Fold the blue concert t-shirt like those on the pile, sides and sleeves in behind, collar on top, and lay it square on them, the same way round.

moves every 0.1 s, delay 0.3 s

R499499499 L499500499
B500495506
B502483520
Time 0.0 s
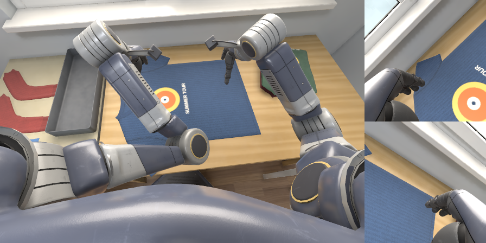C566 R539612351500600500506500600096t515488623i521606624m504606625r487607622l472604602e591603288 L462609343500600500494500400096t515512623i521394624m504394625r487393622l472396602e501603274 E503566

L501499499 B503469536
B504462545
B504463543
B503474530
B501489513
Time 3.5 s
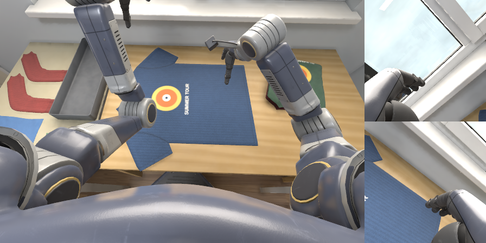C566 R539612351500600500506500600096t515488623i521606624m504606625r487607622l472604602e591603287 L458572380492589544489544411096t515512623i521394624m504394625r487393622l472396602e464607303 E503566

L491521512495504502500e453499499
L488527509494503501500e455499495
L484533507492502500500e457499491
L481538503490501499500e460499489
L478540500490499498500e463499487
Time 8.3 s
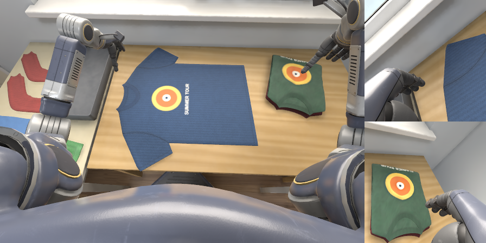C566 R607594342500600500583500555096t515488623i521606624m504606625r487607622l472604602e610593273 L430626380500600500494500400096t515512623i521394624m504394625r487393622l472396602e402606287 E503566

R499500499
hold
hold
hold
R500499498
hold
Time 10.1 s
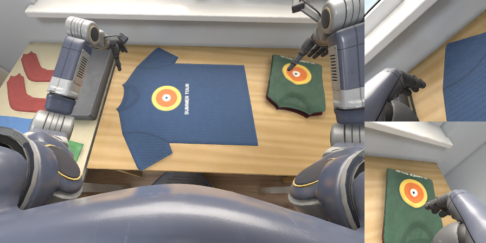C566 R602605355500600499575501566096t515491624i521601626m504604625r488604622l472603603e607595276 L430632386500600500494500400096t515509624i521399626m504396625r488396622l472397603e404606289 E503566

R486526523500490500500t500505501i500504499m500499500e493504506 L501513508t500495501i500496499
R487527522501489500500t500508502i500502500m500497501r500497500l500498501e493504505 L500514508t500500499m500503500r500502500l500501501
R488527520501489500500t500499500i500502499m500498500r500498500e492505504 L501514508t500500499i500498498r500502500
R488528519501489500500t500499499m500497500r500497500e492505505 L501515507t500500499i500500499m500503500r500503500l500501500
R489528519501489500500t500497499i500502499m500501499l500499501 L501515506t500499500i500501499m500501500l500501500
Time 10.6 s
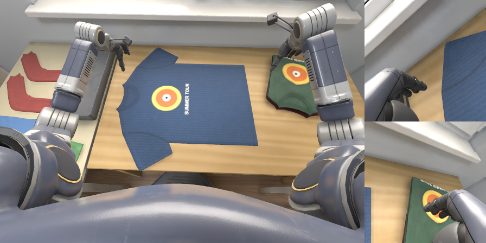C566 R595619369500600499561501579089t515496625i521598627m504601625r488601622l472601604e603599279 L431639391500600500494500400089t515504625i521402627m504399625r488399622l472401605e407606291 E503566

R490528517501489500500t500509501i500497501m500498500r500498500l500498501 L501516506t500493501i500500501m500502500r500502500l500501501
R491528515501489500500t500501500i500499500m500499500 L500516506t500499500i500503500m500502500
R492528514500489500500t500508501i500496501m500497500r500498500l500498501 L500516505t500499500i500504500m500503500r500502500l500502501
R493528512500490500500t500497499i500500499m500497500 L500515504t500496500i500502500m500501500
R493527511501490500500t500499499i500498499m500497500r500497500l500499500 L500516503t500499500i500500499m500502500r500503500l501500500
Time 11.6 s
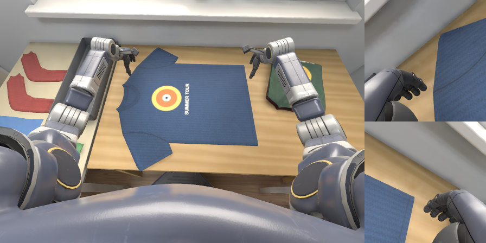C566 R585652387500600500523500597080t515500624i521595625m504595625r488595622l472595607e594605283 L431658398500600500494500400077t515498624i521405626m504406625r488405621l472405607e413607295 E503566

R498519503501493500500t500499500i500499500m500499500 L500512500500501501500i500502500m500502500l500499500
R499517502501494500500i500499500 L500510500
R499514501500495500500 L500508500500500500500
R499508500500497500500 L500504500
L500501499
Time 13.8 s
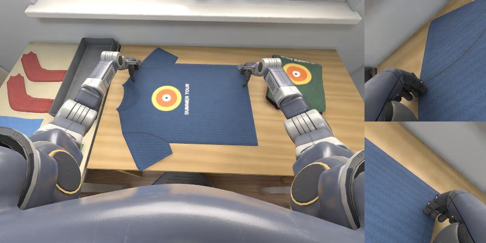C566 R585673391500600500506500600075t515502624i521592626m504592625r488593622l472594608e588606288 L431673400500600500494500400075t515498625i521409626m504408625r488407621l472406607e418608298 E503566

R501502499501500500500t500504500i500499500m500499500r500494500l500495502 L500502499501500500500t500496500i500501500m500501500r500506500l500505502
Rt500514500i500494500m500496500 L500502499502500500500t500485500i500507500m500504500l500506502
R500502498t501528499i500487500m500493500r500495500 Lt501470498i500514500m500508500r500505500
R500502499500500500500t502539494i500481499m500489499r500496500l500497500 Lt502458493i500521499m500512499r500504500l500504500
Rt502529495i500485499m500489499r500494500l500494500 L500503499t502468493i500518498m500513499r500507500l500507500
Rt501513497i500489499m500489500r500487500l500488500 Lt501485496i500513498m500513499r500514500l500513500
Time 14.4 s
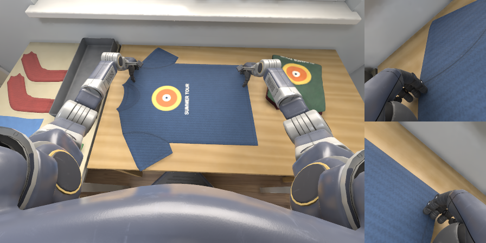C566 R585673391500600502506498600072t515504624i521590626m504590625r488588622l472590609e588606288 L431673401500600502494502400072t515497624i521410626m504410625r488412621l472410609e418608298 E503566

Rt499498501i500493499m500490500r500486500l500486500 Lt499502501m500511500r500516500l500515500
Rt499494502r500488500l500491500 Lt499507503i500503500l500510500
Rt499490503i500502501m500500501r500498500l500498500 Lt499512504i500497501m500499501r500502500l500502500
Rt499482503i500510501m500508501r500508500l500508500 Lt499520504i500488502m500490501r500491500l501494500
Rt499477502i500515501m500513501r500513500l500512500 Lt499525503i500483501m500485501r500487500l500485500
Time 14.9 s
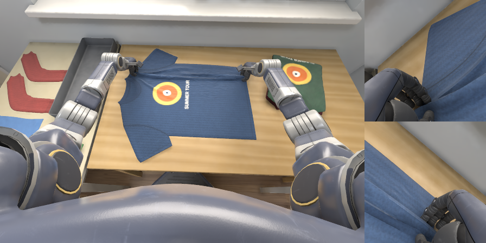C566 R585673391500600502506498600020t517537621i521570625m504574624r488575622l472577610e588606287 L431673401500600502494502400014t517460619i521433624m504428624r488426622l472425609e418608297 E503566

Rt499478501i500514500m500512500r500512500l501509500 Lt499523501i500484500r500487500
Rt499481500i500510500m500509500l501505500 Lt500519500i500488500
Rt500486500i500505500m499506500l500503500 Lt500514500i500495500l500497499
Rt500490500i500501500 Lt501511500i500500501
Rt500500501i500496500m500498500r500498500l500499499 Lt501501500i500504500m500502500r500502500l500501500
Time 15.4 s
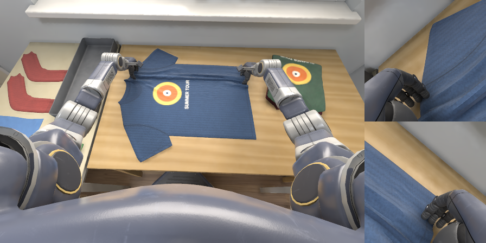C566 R585673391500600502506498600051t515516624i521582625m504582625r488582622l472584610e588606288 L431673401500600502494502400051t515484624i521418625m504417626r488418622l472416610e417608298 E503566

Rt500512500i500495500r500496500l500496500 Lt501490500i500503500r500505500l500505500
Rt501526498i500490500m500494500 Lt501476498i500508499m500505499
Rt503538492i500485498m500492499 Lt502465495i500513499m500507499
Rt503534492i500483498m500489499r500495500l500496500 Lt502468493i500515498m500509498r500504500l500503500
Rt501517495m500489499r500491500l500491500 Lt501483496i500511499m500509499r500507500l500507500
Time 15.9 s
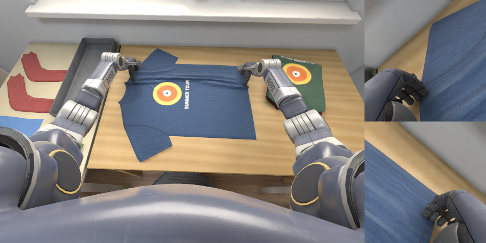C566 R585673391500600501506499600060t515509624i521582625m504585625r488583622l473584609e588606288 L431673401500600502494502400060t515492624i521416625m504417625r488418622l472417609e418608298 E503566

Rt499499501m500492500r500489500l500489500 Lt500499501m500507500r500510500l500509500
Rt499492504i500498500m500495501r500489500l500490500 Lt499507504i500502501r500509500l500509500
Rt499491504i500500501l500493500 Lt499508504m500503501r500508500l500507500
Rt499493503i500501501r500496500 Ll500505500
Rt499492503i500503501m500502501r500501500l500501500 Lt500507501i500498500m500499500r499500500l500500501
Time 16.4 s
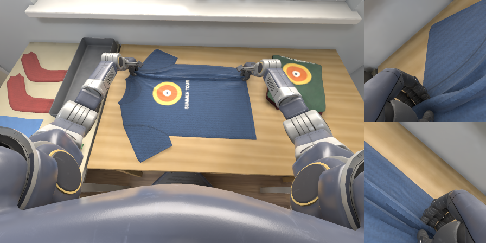C566 R585673391500600502506498600011t517543618i521566624m504571624r488574622l472575610e588606287 L431673401500600502494502400015t516460619i521431624m504429624r488426622l472424609e417608297 E503566

Rt499486503i500508501m500506501r500507500l500507500 Lt500513501i500494500m500494500r500493500l500493500
Rt499483502i500511501m500508501r500511500l500511500 Lt500516502i500491501m500492501r500489500l500489500
Rt499483501i500510500m500508500 Lt500515502i500491501m500493501r500491500
Rt500485500i500508500m500506500 Lt500513501i500494500
Rt500488500i500504500m500504500 Lt500511500i500496500
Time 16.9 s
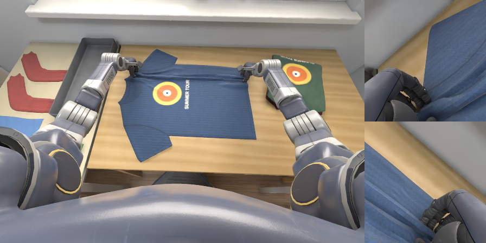C566 R585673391500600502506498600023t516531623i521568625m504570625r488569622l472571610e588606287 L431673401500600502494502400025t515470623i521430625m504429625r487431622l472429610e417608297 E503566

Rt500491500i500501500 Lt500509500i500499500
Rt500499500i500496500m500498500r500498500l500498500 Lt500502500i500503500m500502499r500502500l500502500
Rt500509500m500499500r500496500l500496500 Lt501492500r500505500l500505500
Rt501521497i500491499m500496499 Lt501482498i500507499m500504499
R500502498t502531493i500488498m500494499 Lt502474495i500510498m500505499
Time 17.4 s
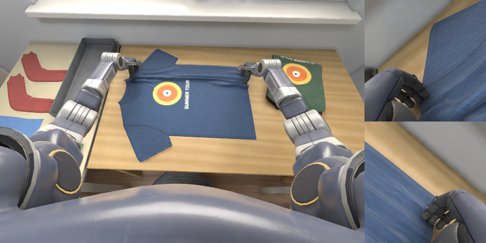C566 R585673391500600502506498600049t515515624i521579625m504579625r488578622l472580610e588606288 L431673401500600502494502400049t515486624i521421625m504422626r487422622l472420609e418608298 E503566

Rt502528492i500487497m500492499r500497500l500498500 Lt502473493i500513498m500507499r500503500l501502500
Rt501514496m500493499r500495500l500495500 Lt502483495m500507499r500504500l501504500
Rt500500501i500496500m500495500r500493500l500493500 Lt500497500i500504500m500505500r500506500l500506500
Rt499495503i500498501r500495500 Lt499506503r500506500l500506500
Rt499489504i500502501m500500501r500499500l501499500 Lt499508504i500500501m500502501r500506500l500505500
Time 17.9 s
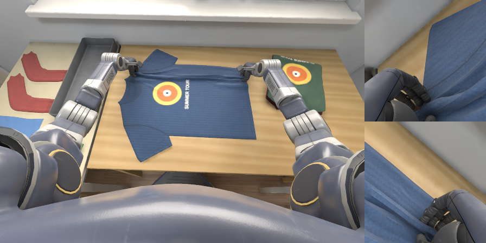C566 R585673391500600502506498600012t517542618i521566623m504572624r488574622l472576610e588606287 L431673401500600502494502400017t516462620i521431624m504429624r487427622l472425609e418608297 E503566

Rt499485505i500503502m500500502 Lt499507503i500499501m500501501
Rt499485504i500504502m500501502 Lt500506502m500500501r500501500l500501500
Rt499492502i500501501m500499501r500499500l500499499 Lt499509502i500499501r500498500l500498500
Rt500501500m500501500r500495500l500495499 Lt499509502l500498500
Rt500510498i500496499m500499499 Lt499505502i500501501m500503501r500501500l500501500
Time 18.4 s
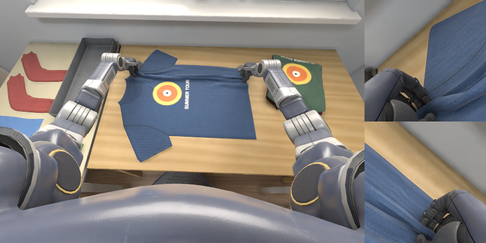C566 R585673391500600502506498600016t516535622i521565624m504568624r488568622l473570610e588606287 L431673401500600502494502400014t516463622i521435624m504434624r487436622l472433609e417608297 E503566

Rt501518495i500491498m500496499 Lt500498500i500499500m500501500r500504500l500504500
Rt503525490i500487496m500494498 Lt501487497i500505499m500503499l500505500
Rt502518493m500494499r500498500l500498500 Lt502479493i500510497m500505498r500504500l500504500
Rt501513495i500491497m500495499r500497500 Lt502480493m500506498
Ri499490497l500498500 Lt502482492i500511496m500506498l500502500
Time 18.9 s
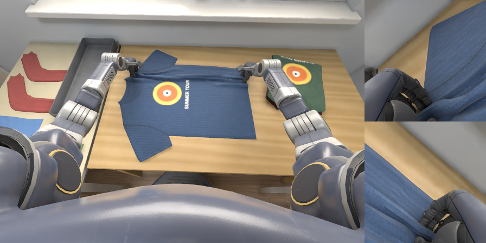C566 R585673391500600502506498600007t516541621i521561624m504565624r488564622l473565609e588606287 L431673401500600502494502400018t515469624i521435625m504435625r487437622l472434609e417608297 E503566

Rm500495499r500498500l500498500 Lt502486494i499509497r500501500
Rt502517491i499486495m500493498r500498500l500497500 Lt503479489i499514495m500507497r500501500l500502500
Rt502517492 Lr500502500
Rt503521488i500483493m500492497 Lt503476487i499516494m500508497
Rt503523487i500482493r500499500 Lt504475486i499517493m500509497
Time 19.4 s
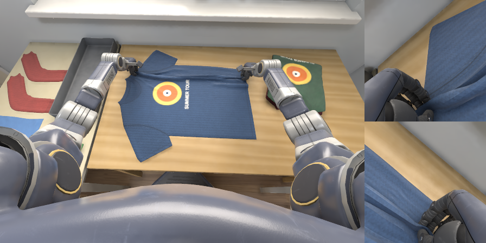C566 R585673391500600502506498600001t516546620i521561624m504563624r488561622l473563609e588606287 L431673401500600502494502400003t516457621i521439624m504439624r487440622l472438609e418608297 E503566

Rm501492497r500499500l500499500 Ll500501500
Rt503523487m501492497 Lt504475486i500518493r500501500
Ri498481493r500499500 Lt504474486m501509497l500501500
Rm500491497
Rt502524487r500499500l500499501 Li501519493r500501500l500501500
Ri498480492r500499500 Lm500510496
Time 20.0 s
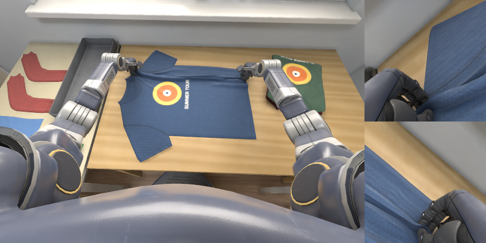C566 R585673391500600502506498600000t517547620i522561625m504561624r488558622l473560609e588606287 L431673401500600502493502400001t515456621i519439624m504440625r487443622l472441609e417608297 E503566

Rt503525486m501491496r500498500l500498500
Ri499479492 Lt504473485i499520493r500501500l501501500
hold
Lm501510496
Li498520492m501511496r500501500l500501500
R500498498500500500500i500478491m500490496 L501498498500500500500t503472485
R500490498502500500500 L501491498502500500500r500501500l500501500
R500482499504500500500t504525485i501478491 L500483499503500500500t503472484i498521491m500511495r500501500l500501500
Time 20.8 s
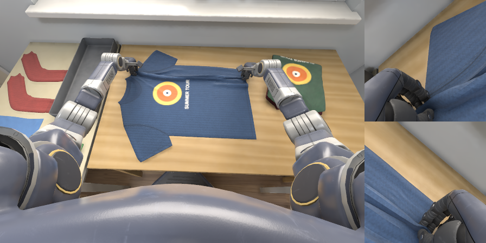C566 R585673391500600502506498600000t516547620i519561625m504561624r488556622l472558609e588606287 L431673401500600502494502400001t517456621i522439625m504440625r487444622l473442609e417608297 E503566

R500478499504500500500 L499477499504500500500t503472484i498522491r500501500l500501500
R500476499504500500500t505526485l500499500 L500475499505500500500
R500475499505500500500r500499500e508498494 L500475499505500499500
R500474500505500500500e509497494 L500474499505500499500r500501500
R500472500505500499500i500477491e507498495 L500473499505500500500m501511495
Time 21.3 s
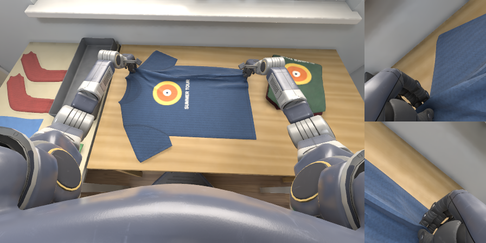C566 R585666391500600507506493600000t516547620i519561625m503560624r488556622l472558609e590607284 L431666400500600507493507400000t516455621i521439626m503440625r487446622l473444609e415610294 E503566

R500471500506500499500e506499495 L500472500505500500500
R500470500506500500500 L500470501505500500500l500501500
R500469500506500500500 L500468501506500499500
R500468501506500500500 L500468501507500499500e494497498
R500468501506500500500 L499468500507500500500e493496499
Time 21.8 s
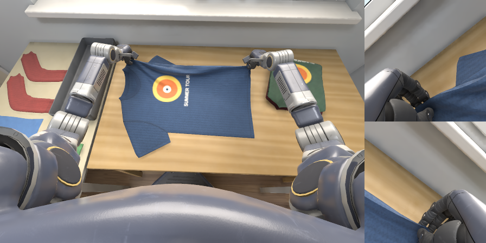C566 R585649392501598518506482598000t517548620i520562626m503558624r488555622l472557609e595607279 L432649401501598518494518402000t517454621i521438626m503441625r487447622l472444609e411611290 E503566

R500467501507500500500 L500467501507500500500
R500466501507500499500m501492497 L500466501506500499500
R500466502507500499500 L500465502507500499500
R501465502507500500500 L500465503507500500500
R500465502507500500500r500499500l500499500e506492502 L500466503507500500500i499524490
